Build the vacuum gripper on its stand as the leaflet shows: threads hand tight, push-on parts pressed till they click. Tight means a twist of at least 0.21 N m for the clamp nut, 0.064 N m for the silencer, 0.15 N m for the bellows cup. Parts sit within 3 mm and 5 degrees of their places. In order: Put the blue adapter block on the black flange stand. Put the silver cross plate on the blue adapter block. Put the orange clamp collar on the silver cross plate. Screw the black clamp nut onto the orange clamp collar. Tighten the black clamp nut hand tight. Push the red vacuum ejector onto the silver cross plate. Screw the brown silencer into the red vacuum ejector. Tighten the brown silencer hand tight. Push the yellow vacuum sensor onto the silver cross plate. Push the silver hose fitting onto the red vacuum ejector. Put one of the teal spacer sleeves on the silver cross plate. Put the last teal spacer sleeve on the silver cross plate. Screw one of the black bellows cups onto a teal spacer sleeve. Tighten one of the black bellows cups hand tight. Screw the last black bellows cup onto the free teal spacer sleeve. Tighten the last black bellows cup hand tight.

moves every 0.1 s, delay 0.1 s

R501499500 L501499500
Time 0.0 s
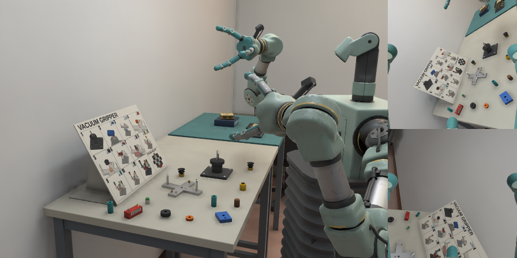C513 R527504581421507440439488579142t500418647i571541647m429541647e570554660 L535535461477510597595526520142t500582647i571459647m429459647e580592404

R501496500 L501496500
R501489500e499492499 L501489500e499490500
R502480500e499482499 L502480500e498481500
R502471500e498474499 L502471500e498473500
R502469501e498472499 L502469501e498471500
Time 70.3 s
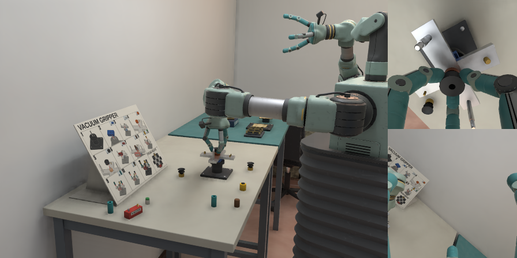C513 R596489641400507506505488599142t500418647i571541647m429541647e680540672 L523603607500600500413500549025t500519646i517490646m481490646e520541536

L501501500500578500500
L501501500500579500500
L502501499500579500500
L502501499500579499500t499489495i485509492m518508491
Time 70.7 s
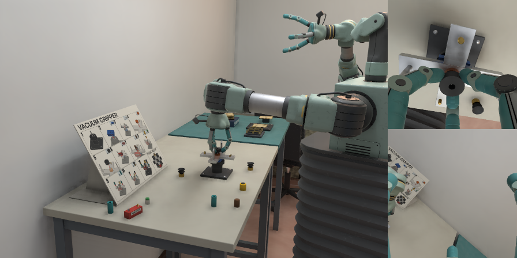C513 R596489641400507506505488599142t500418647i571541647m429541647e680540672 L523603607500600500471500596025t500519646i517490646m481490646e521538537

L502501499500579499500
L502501499500578499500e502497502
L502501498500578500500
L502501498500578500500
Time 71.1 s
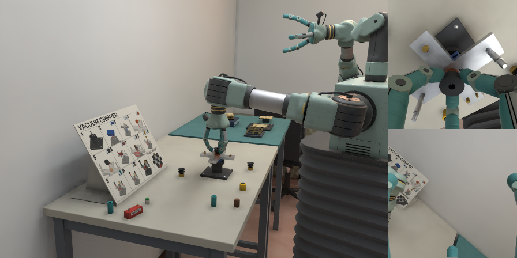C513 R596489641400507506505488599142t500418647i571541647m429541647e680540672 L523603607500600500556500583024t500519646i517490646m481489646e521534537

L502501498500579500500
L502501497500579500500
L502501497500579499500
L501501497500579499500
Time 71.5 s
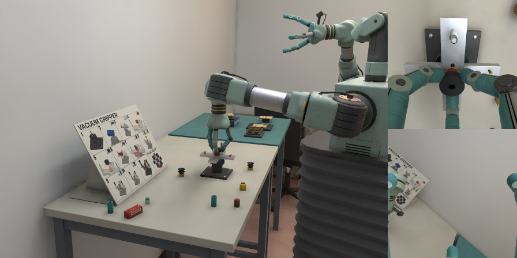C513 R596489641400507506505488599142t500418647i571541647m429541647e680540672 L524603607500600500600500499024t500519646i517490646m481489646e522531537

L501501497500579499500
L501501497500574500500
L501501497500554500500
L501501498500530500500
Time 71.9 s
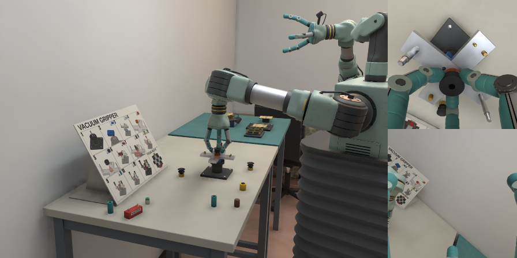C513 R596489641400507506505488599142t500418647i571541647m429541647e680540672 L524603607500600500572500430024t500519646i517490646m481489646e522529537

hold
hold
hold
hold
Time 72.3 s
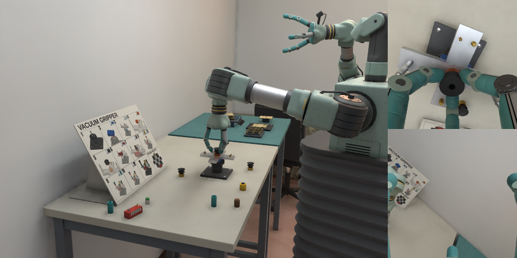C513 R596489641400507506505488599142t500418647i571541647m429541647e680540672 L524603607500600500551500414024t500519646i517490646m481489646e523529537

Lt500494498i492504497m509505496
Lt500499500i499500500m501500500
Lt500502500i501499500m499499500
Lt500503500i502499500m498499500
L500501498t500504500i503498500m498499500
Li503498500m498499500
hold
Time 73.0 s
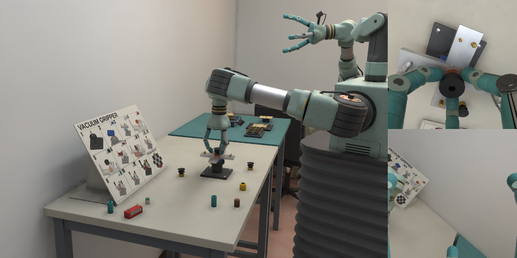C513 R595489641400507506505488599142t500418647i571541647m429541647e680540672 L524603607500600500551500414031t500522646i519488646m478488646e523529537

Lt500503500i502499500
hold
hold
L500498499500487500500t500501500i501500500
L500498499500464500500
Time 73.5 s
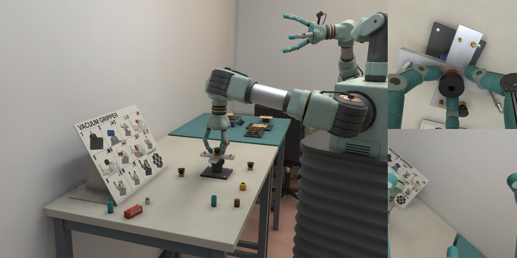C513 R596489641400507506505488599142t500418647i571541647m429541647e680540672 L524603607500600500551500414037t500526646i522487646m477487646e522529537

L500498499500442500500
L500498498500429500500
L500497498500425500500e498511500
L500497498500424500500
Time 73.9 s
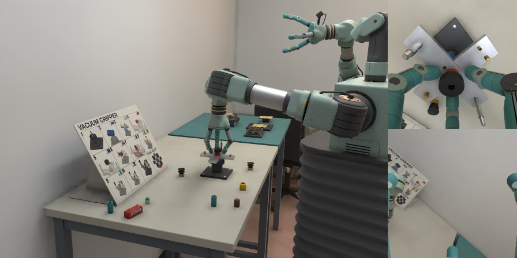C513 R596489641400507506505488599142t500418647i571541647m429541647e680540672 L524603607500600500595500470037t500527646i523487646m477487646e522530537

L500498498500423500500
L499497499500423501500
L500498499500423501500
L500498499500423501500
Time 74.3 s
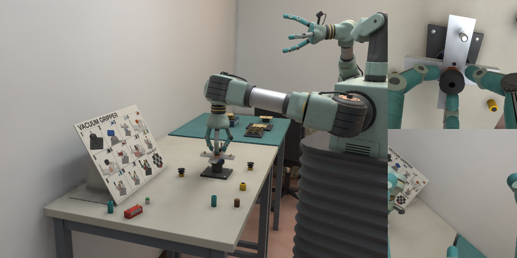C513 R595489641400507506505488599142t500418647i571541647m429541647e680540672 L523603607500600500590500544037t500527646i523487646m477487646e521533537

L500498498500423500500
L500498498500423500500
L500499498500423500500
L501499499500423501500
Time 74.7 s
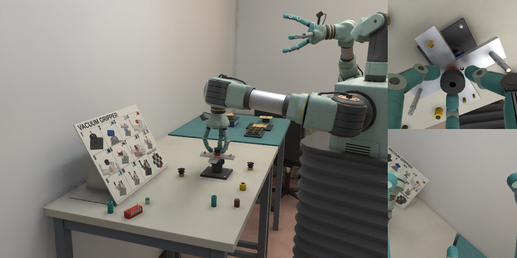C513 R596489641400507506505488599142t500418647i571541647m429541647e680540672 L523602607500600500513500599037t500527646i523487646m477487646e521536536

L501499499500423501500
L501499499500423501500e500515502
L501499498500422500500
L500499498500422500500
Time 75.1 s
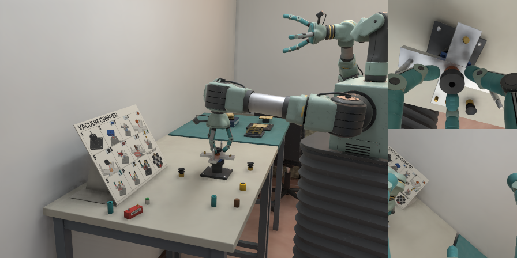C513 R596489641400507506505488599142t500418647i571541647m429541647e680540672 L523602607500600500441500581037t500527646i523487646m477487646e521538536

L500498498500423500500
L500499498500423500500
L500499498500423500500
L500499498500423500500
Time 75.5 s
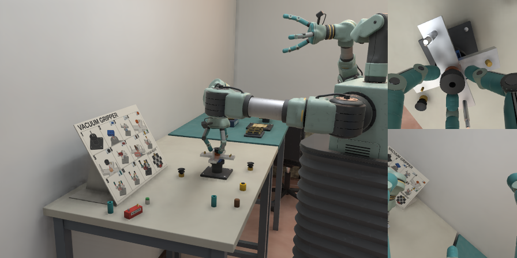C513 R595489641400507506505488599142t500418647i571541647m429541647e679540672 L523602607500600500400500495037t500527646i523487646m477487646e520544536

L500499499500423501500
L501499499500423500500e502517503
L501499499500423500500
L501499498500423500500
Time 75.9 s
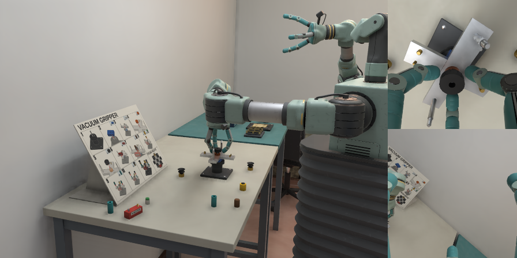C513 R596489641400507506505488599142t500418647i571541647m429541647e679540672 L523602607500600500432500427037t500527646i523487646m477487646e520547536

L500499498500436500500
L501499498500459500500
hold
hold
